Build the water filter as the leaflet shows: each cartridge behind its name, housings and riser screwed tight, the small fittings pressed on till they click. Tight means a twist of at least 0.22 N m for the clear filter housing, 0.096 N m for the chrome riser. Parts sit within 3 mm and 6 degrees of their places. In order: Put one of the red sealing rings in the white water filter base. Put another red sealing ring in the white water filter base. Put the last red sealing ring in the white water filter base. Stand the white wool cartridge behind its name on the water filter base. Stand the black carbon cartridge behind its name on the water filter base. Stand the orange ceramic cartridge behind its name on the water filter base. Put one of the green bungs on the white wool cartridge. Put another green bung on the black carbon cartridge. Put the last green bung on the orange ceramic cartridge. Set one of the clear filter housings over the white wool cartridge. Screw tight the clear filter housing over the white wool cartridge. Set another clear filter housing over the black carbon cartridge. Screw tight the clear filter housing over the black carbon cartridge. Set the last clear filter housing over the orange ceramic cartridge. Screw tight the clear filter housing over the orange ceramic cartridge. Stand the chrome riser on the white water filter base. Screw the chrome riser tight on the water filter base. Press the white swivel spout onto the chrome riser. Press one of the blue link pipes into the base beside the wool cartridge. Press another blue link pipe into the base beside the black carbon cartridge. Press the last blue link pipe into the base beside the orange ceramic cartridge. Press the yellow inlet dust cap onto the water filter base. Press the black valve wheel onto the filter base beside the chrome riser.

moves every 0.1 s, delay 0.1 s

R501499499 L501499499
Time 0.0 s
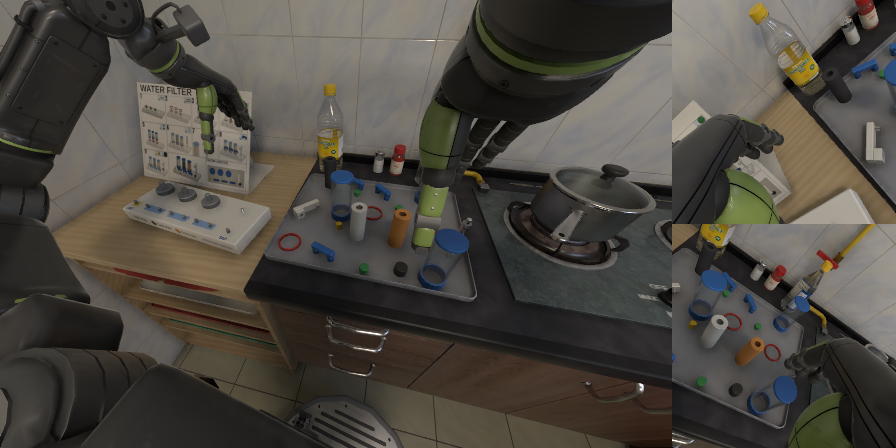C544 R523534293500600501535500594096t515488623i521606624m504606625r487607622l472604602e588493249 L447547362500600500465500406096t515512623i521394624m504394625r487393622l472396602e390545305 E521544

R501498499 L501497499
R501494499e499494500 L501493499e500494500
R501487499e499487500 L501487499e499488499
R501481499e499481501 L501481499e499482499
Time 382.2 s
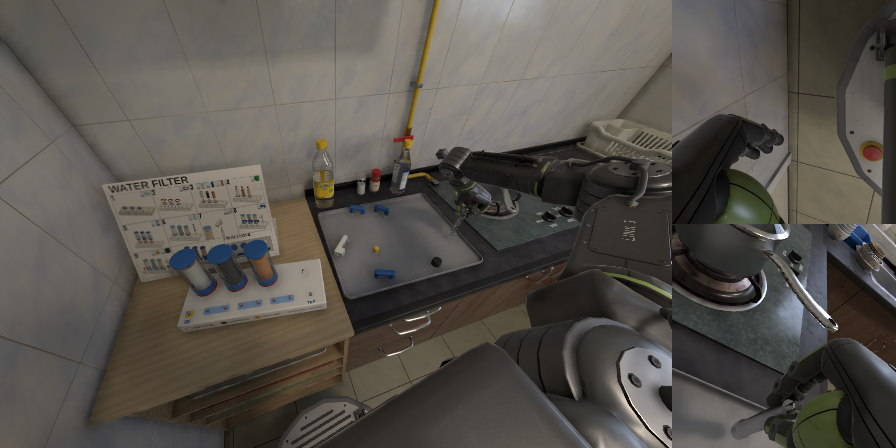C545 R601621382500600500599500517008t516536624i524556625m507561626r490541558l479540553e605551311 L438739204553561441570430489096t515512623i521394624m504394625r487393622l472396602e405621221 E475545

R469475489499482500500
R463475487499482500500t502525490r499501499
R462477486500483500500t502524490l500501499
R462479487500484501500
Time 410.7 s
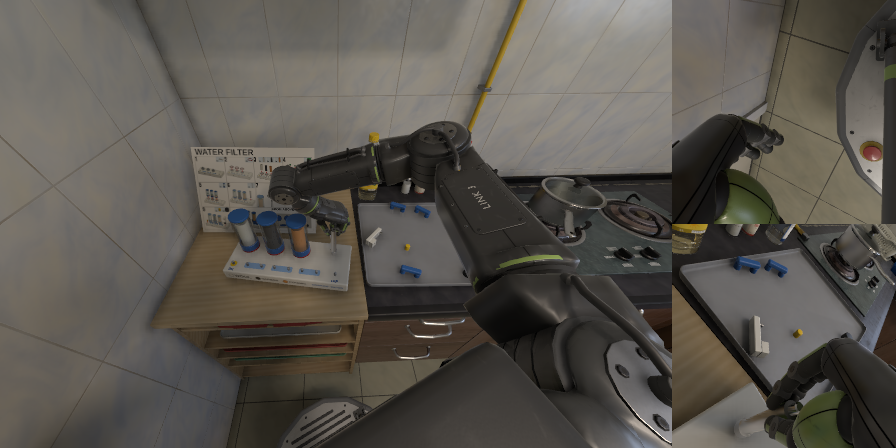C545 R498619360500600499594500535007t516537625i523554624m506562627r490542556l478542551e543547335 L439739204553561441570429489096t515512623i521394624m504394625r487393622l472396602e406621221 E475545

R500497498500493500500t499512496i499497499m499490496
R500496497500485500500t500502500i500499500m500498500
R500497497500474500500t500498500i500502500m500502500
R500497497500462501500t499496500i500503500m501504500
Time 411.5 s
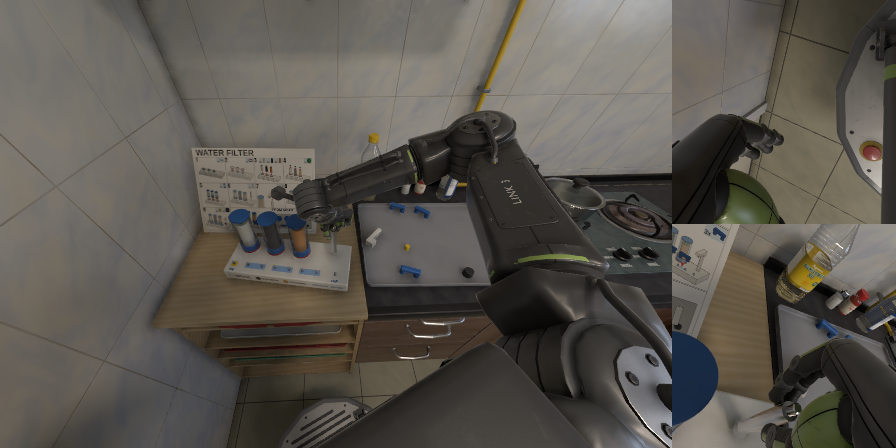C545 R497618359500600500526500597024t516528625i524565625m506569626r490540560l478541554e562542334 L439740205553561441570429489096t515512623i521394624m504394625r487393622l472396602e406621221 E475545

R502500498499444500500r500499503e550497486
R502499498500445501500r500500502l500500502
R502499498500450501500m500499500r500500502l500500502
R502499498500456501500r500500502e524492488
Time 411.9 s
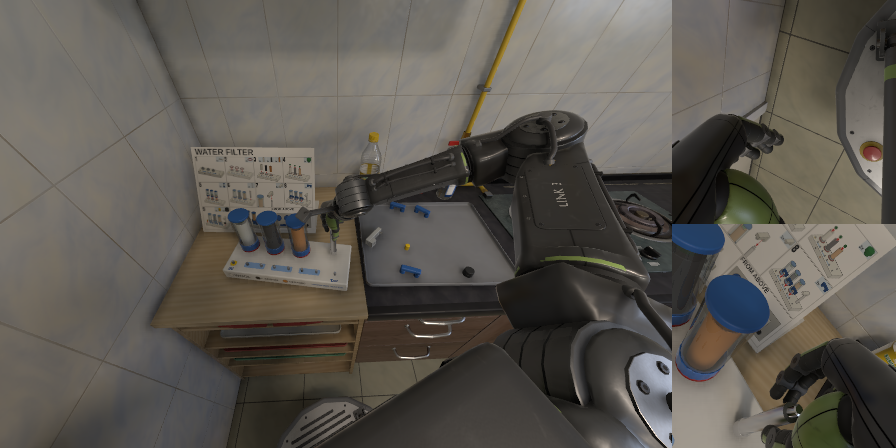C545 R497618358501600500450501586023t515528625i524565625m506566625r490540563l478540558e580541328 L438739204553561441570430489096t515512623i521394624m504394625r487393622l472396602e405621221 E475545

R501498499499460501500r500500502
R501498500500465501500e512501494
R501498500500472501500
R501499499500484501500r500500501
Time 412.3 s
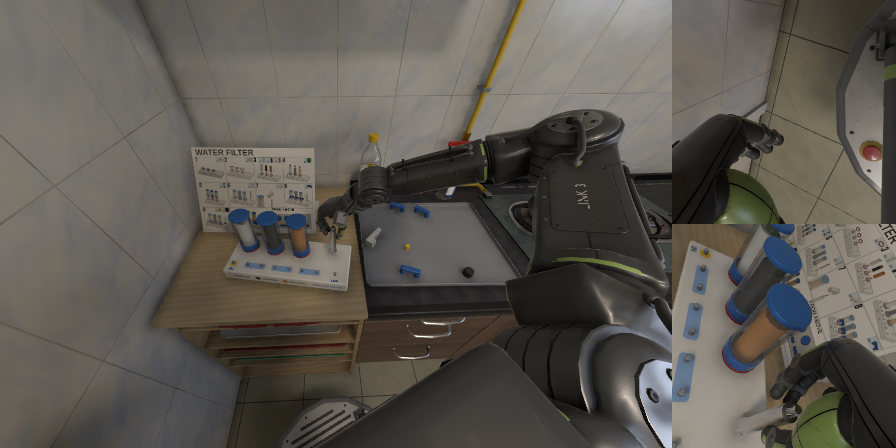C545 R498618358500600499414501550023t515528625i524565625m506565625r490540565l478540559e585540325 L439739204553561441570429489096t515512623i521394624m504394625r487393622l472396602e405621221 E475545

R500497500l500499500
hold
hold
R500499499500501500500t500507500i500497501m500495500e502505500
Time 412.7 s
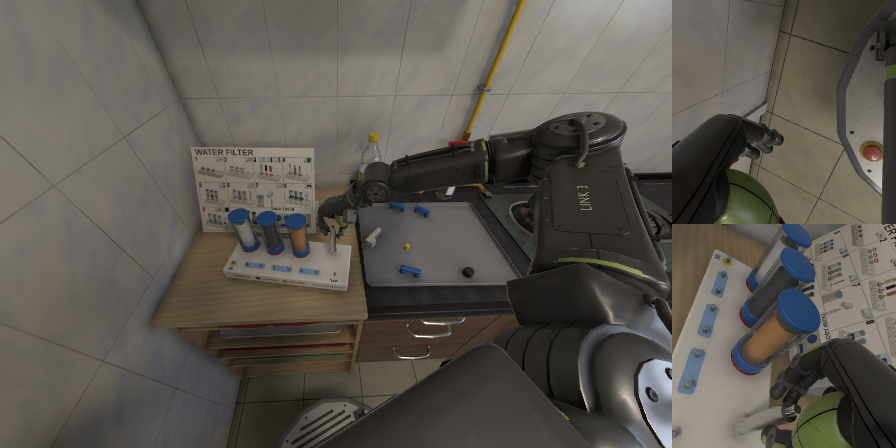C545 R498618358500600500411500546023t515528625i524565625m506565625r490540566l478539559e585540325 L438739204553561441570429489096t515512623i521394624m504394625r487393622l472396602e405621221 E475545

R500499499500503500500e503508500
R500499498500505500500t500507499i500495500m500495500e502506500
R499499498500508500500t500501499i500494500m500495500e502505500
R499499498500514500500i500494499m500499499
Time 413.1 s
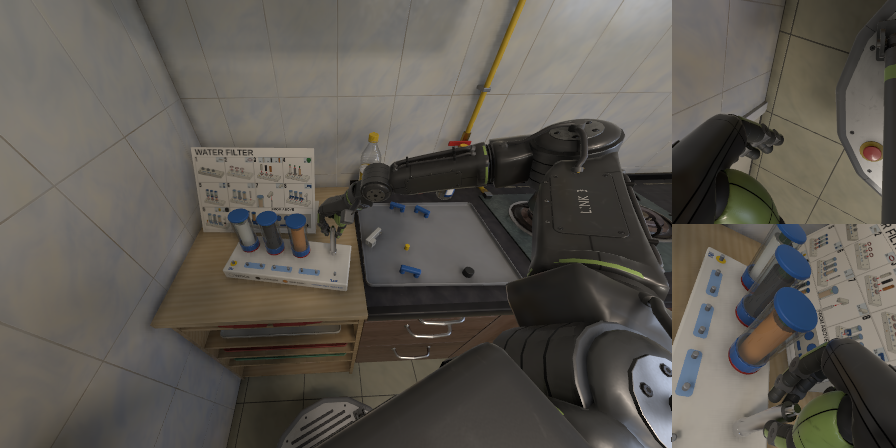C545 R498618358500600500414500551014t515533625i524561626m506562626r490540566l478539559e586542325 L438739204553561441570429489096t515512623i521394624m504394625r487393622l472396602e405621221 E475545

R499500499500520500500i500494500m500500499
R499500498500529499500i500495500
R499499499501538499500i500495500
R499498500501545500500t501504499i499498499m500497499e475500512
